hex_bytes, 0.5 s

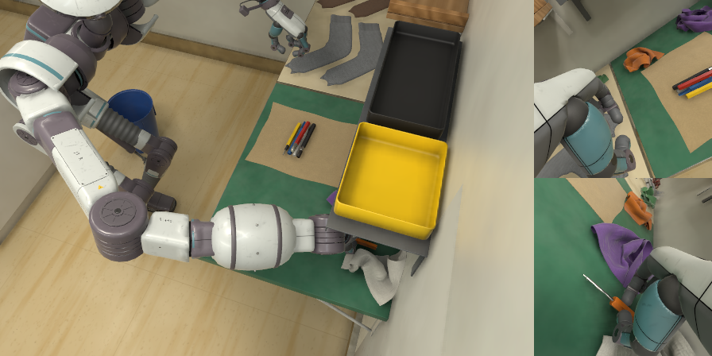R 232 1100 541, 36 93 -12, 42 -4 90, 1, tips 24 42 133, 27 71 136, 9 55 83. L 60 961 1137, 0 100 -1, -94 1 33, 11, tips 24 -36 133, 26 -80 135, 9 -54 93. Base. Camera 1918, -1 83 56, 100 1 0

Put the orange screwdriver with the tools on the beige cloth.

A298026A580487B80CFFF800800800800800800800800800800800800800800800E93800800800800800800800800800800800800
